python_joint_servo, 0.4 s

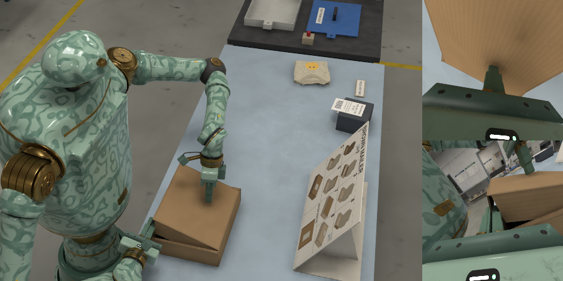R joints 1 40 -42 111 -70 56 -103, 252 -27 104, -4 100 0, 96 4 -28, 2. L joints 74 44 -88 120 97 -85 113, 382 110 115, 1 -26 -97, -22 94 -26, 0. Torso joints 358. Base. Camera 775 -978 1366, -25 71 -66, 95 32 -1
right.servo_j([0.016, 0.690, -0.724, 1.930, -1.220, 0.973, -1.794])
right.gripper.move(0.002)
left.servo_j([1.284, 0.762, -1.536, 2.090, 1.687, -1.483, 1.974])
left.gripper.move(0.000)
torso.move(0.358)
base.move(0.000, 0.000, 0.000)

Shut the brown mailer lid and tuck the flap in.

right.servo_j([0.015, 0.683, -0.718, 1.926, -1.223, 0.977, -1.842])
right.gripper.move(0.000)
left.servo_j([1.282, 0.761, -1.537, 2.090, 1.685, -1.482, 1.974])
